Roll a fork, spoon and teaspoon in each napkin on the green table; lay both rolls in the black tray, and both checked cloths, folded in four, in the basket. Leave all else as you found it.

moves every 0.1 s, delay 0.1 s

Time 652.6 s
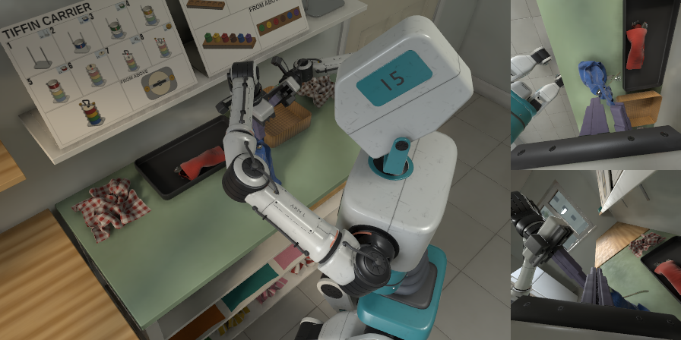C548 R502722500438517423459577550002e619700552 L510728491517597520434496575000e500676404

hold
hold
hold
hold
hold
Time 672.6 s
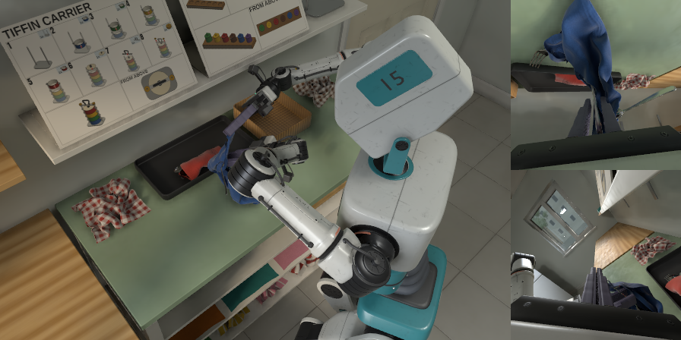C548 R484723488438517423459577550002e599698551 L480754491420550534460500408017e503681412

hold
L500501500500500500488
hold
hold
hold
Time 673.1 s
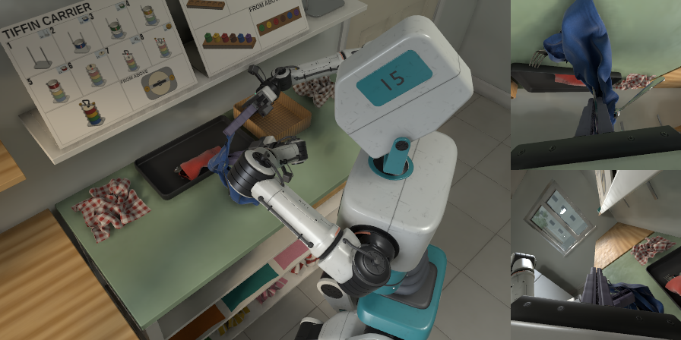C548 R484723488438517423459577550002e599698551 L480754491420550534460500408008e503681412

hold
hold
hold
hold
R500498500
hold
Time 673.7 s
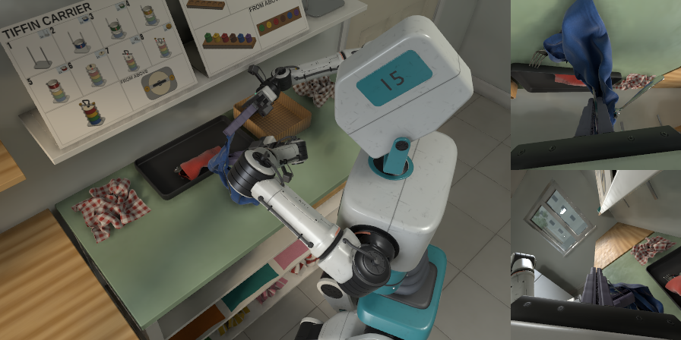C548 R484723488438517423459577550002e599698551 L480754491420550534460500408008e503681412

R500497500
R500496499
R500495499
R500494500
R500494500
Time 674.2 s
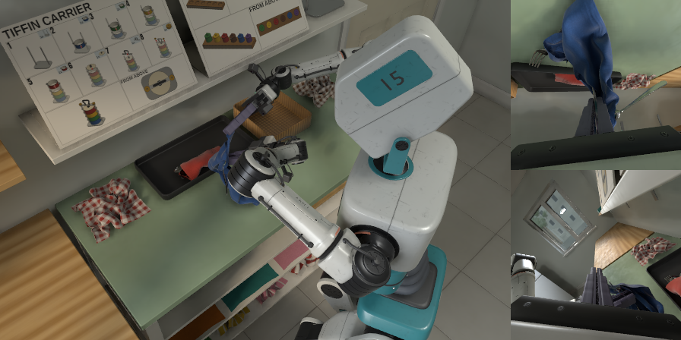C548 R484721488438517424459576550002e599698551 L480754491420549534460500408008e503681412

R500494499
R500493499
R500492500
R500492500
R500496500
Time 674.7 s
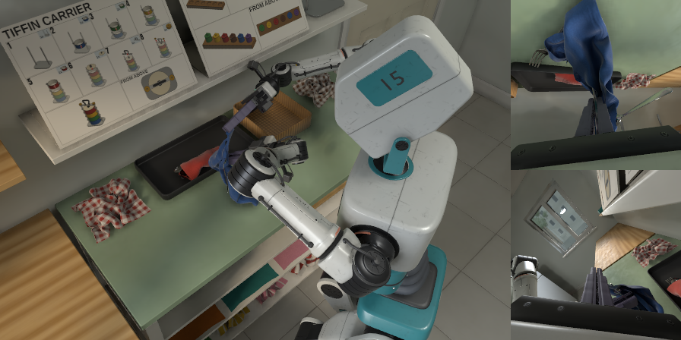C548 R484718488438517424459576550002e599696551 L480753491420549535460500408008e503681412

R500496500
hold
R501498500
hold
hold
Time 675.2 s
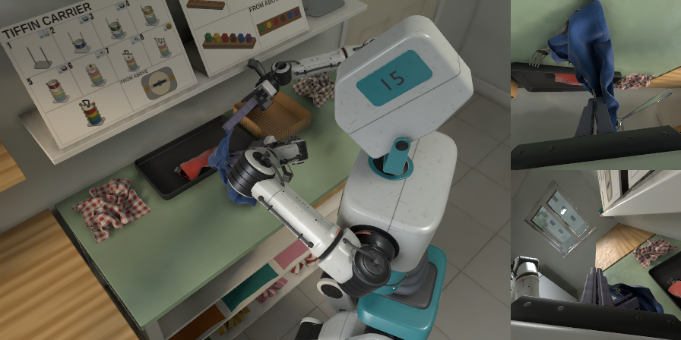C548 R484717488438517424459576550002e600696551 L480754491420549535460500408008e503681412

hold
R500500500
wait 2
R500498500
R500497500e499494499
R500495500e500494499
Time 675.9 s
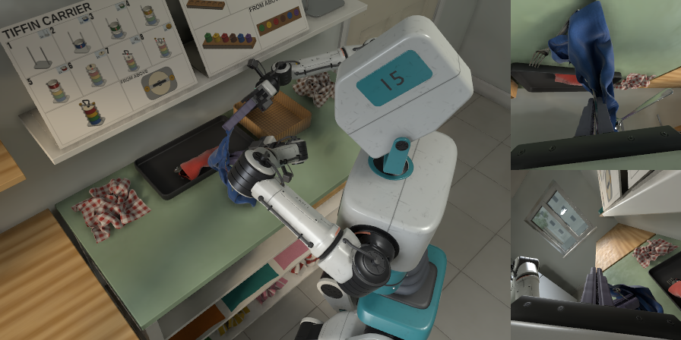C548 R484717488438517424459577550002e600696551 L480754491420549534460500408008e503681412

R500493499
R500492499
R500491499
R500492500
R499496500
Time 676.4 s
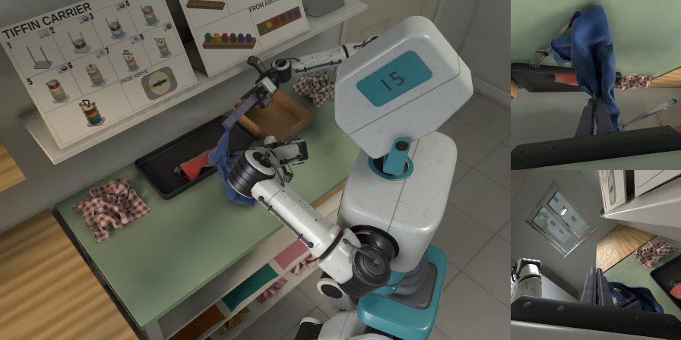C548 R484713487438517423459576550002e599693550 L480754491420550534460500408008e503681412

R499496500
R499495500
R500495500
R500495499
R500496499
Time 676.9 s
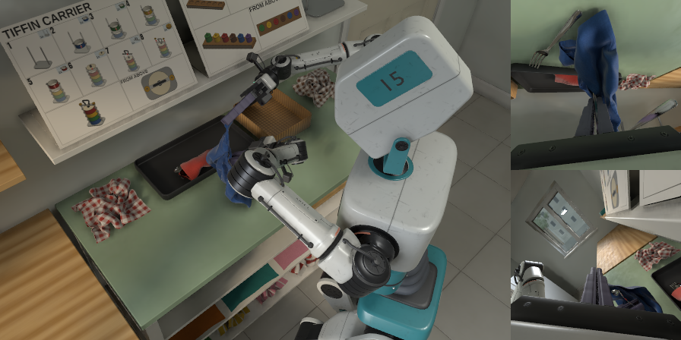C548 R483711487438517423459577550002e599692550 L480754491420550534460500408008e503681412

R499497500
hold
R500499500
hold
hold
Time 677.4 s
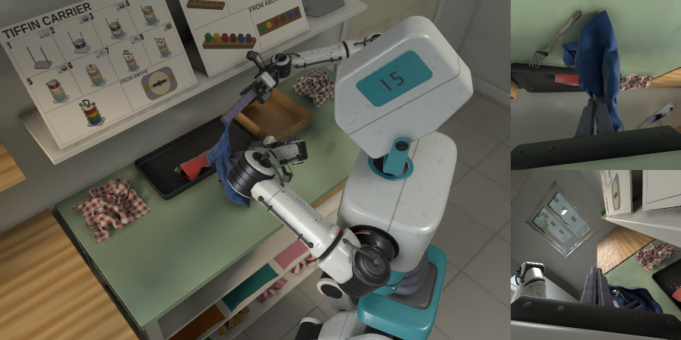C548 R483709487438517423459577550002e599691550 L480754491420550534460500408008e503681412

hold
hold
hold
R499500499 L501499500
R497500498 L502499500
R495500496 L503498500
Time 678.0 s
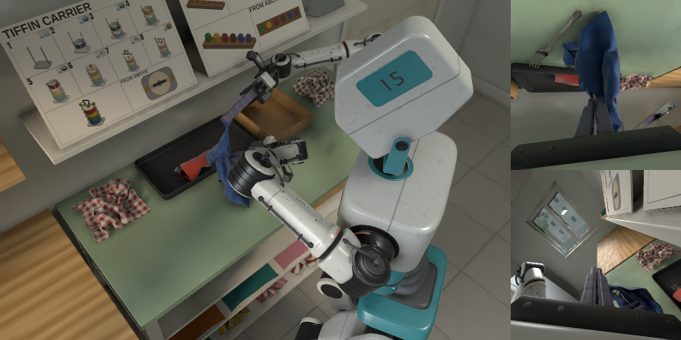C548 R483709487438517423459577550002e599691550 L480754491420550534460500408008e503681412

R493500495 L504497500
R491500493 L505496500
R489500491 L506495501
R487500491 L507495501
R487500491 L508495501
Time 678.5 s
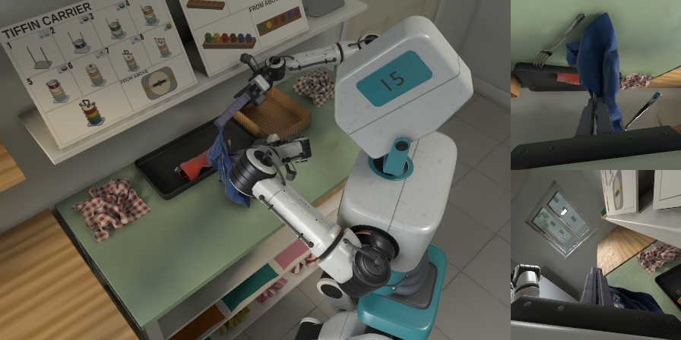C548 R478709483438517423459577550002e594691549 L483752491420550534460500408008e504680412

R488500491 L508495500
R489500492 L508495500
R491499493 L509495499499501498500
R493499495 L511495498498501496500
R495500497 L514494496498502495500
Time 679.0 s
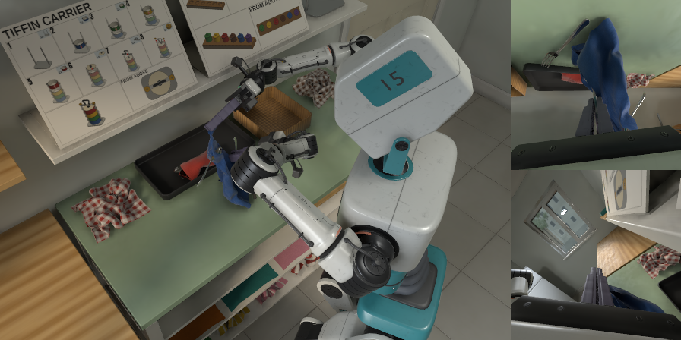C548 R472709479438517423459577550002e587691546 L488749491422552535459500409008e505679413

R497500498 L516494495498503494500e499489492
L516495493497503493500
R499500499 L517495492496504492500
L517496490495506492500
L517498488494507491500
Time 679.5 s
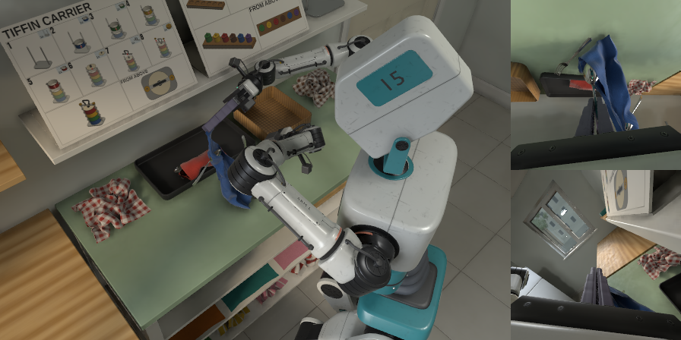C548 R471709478438517423459577550002e586691546 L497746488431563536453500412008e503674408

R500500499 L518499486493508490500
L518499484493509490500
R499500499 L517500483493510490500
L516500483493510490500e491497478
L515501485493509491500
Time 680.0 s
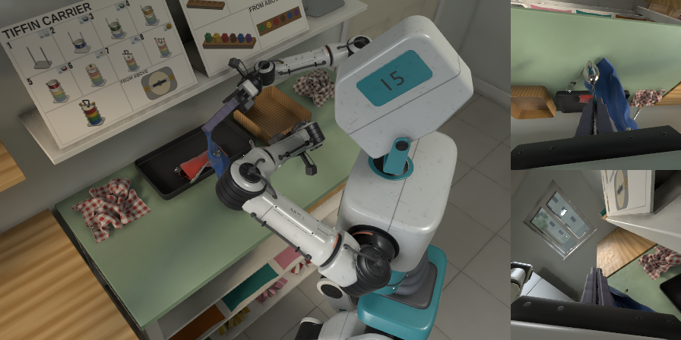C548 R470709478438517423459577550002e585691546 L506746479451579537439499421008e498673396

R500500500 L513500487494508493500
L509500490496505495500
L505500494498503497500
L503501497499502498500
hold
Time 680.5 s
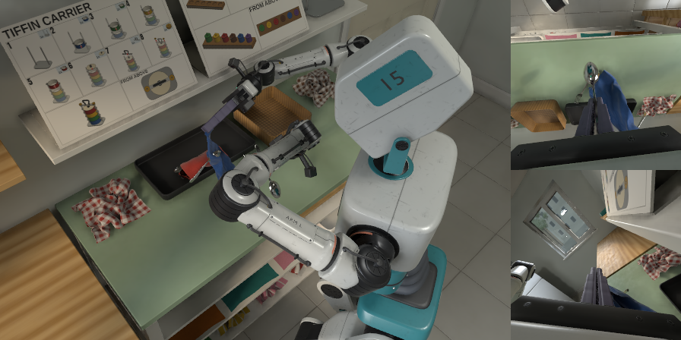C548 R470709478438517423459577550002e585691546 L511746473463586535430500428008e495672389

hold
hold
L498500498499501500500
R501500500 L496500495497503499500
R502500501 L493501491495506498500
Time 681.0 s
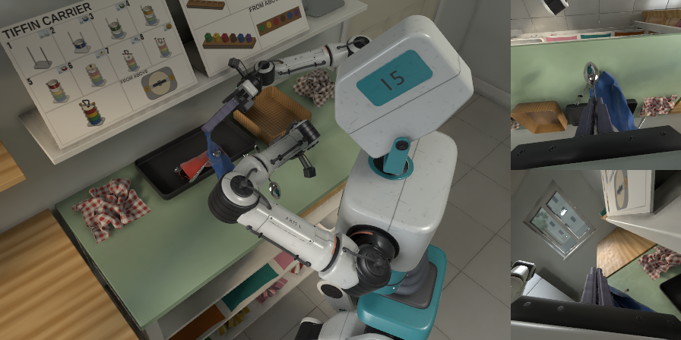C548 R470709478438517423459577550002e585691546 L511746473465587535429499430008e494673388

R504500502 L490502488494509497500
R505500503 L488503484492511496500
R505500504 L487503482491513495500
R505499504 L485503481490513495500
R505500503 L485503480490513496500
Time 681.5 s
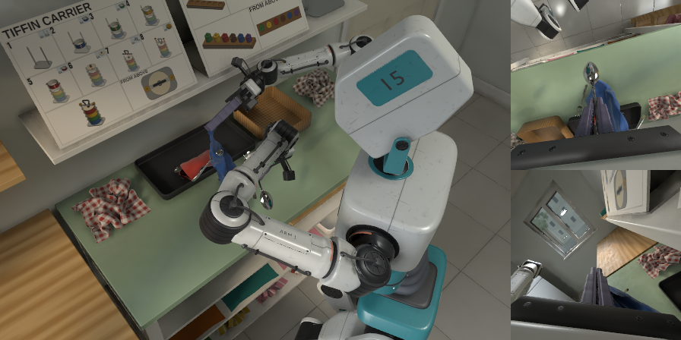C548 R473710479438517423459577550002e587691547 L505747465478593528416496445008e490677379

R505500503 L485502480490514496500
R506500503 L485502479490514495500e497505488
R506500503 L485502480490514495500e498504490
R505499504 L485503480490514496500e498505494
R505499504 L484503479490513497500e498505496
